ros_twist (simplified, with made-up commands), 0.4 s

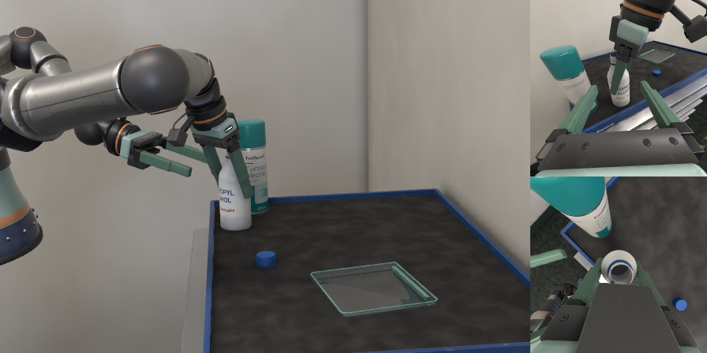R 401 -346 74, 35 -1 -94, -7 -100 -1, 55. L 375 -277 113, 32 -91 -26, -95 -32 -1, 80. Camera -534 -1272 429, 72 65 -25, 67 -75 -4

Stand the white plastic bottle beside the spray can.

right_twist: {linear: {x: 0.001, y: 0.000, z: 0.011}, angular: {x: -0.01, y: -0.01, z: 0.00}}
right_gripper: {position: 0.076}
left_twist: {linear: {x: 0.000, y: 0.000, z: 0.000}, angular: {x: 0.00, y: 0.00, z: 0.00}}
left_gripper: {position: 0.080}
